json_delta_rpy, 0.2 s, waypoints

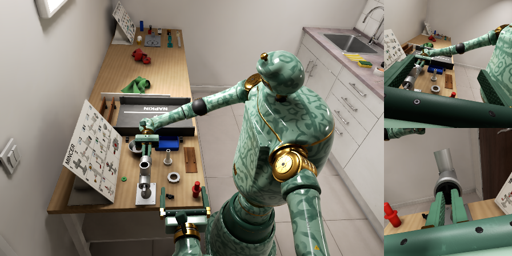R 550 -68 941, -6 100 0, 100 6 0, 13. L 397 281 1163, 6 -100 0, -100 -6 0, 110. Base. Camera 439 743 1811, -8 -76 -65, -100 3 8

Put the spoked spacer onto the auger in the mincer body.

{"right": {"position": {"x": -0.8, "y": 4.1, "z": -0.5}}, "left": {"position": {"x": -0.1, "y": -0.1, "z": 0.1}}, "base": {"forward": 0.0, "left": 0.1, "turn_left": 0.0}}
